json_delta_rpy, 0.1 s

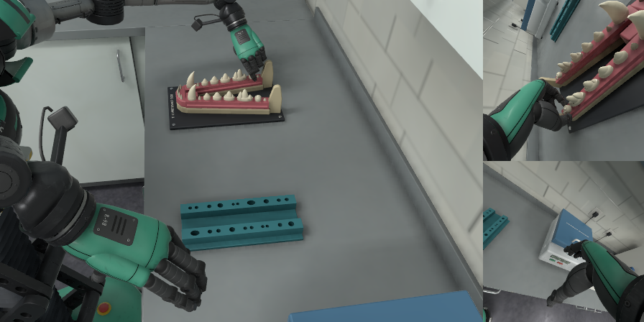R 427 -278 323, 0 0 -100, 100 0 0, 96, tips 15 -12 123, 21 106 124, 4 106 125, -13 107 122, -28 104 102. L 547 540 64, 33 10 -94, -32 95 -1, 9, tips 15 -30 125, 16 -63 126, 7 -44 67, -10 -40 60, -22 -41 54. Camera 537 -549 800, -1 70 -71, 100 4 3

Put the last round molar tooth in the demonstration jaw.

{"left": {"position": {"x": -1.0, "y": -0.2, "z": 7.0}, "grip": 0.22, "thumb": {"thumb_x": 0.0, "thumb_y": 4.9, "thumb_z": 0.0}, "index": {"index_x": -0.2, "index_y": -5.8, "index_z": 0.1}, "middle": {"middle_x": 0.0, "middle_y": 1.0, "middle_z": 2.0}, "ring": {"ring_x": 0.0, "ring_y": 0.0, "ring_z": 2.0}, "little": {"little_x": -0.5, "little_y": -0.3, "little_z": 1.7}}}
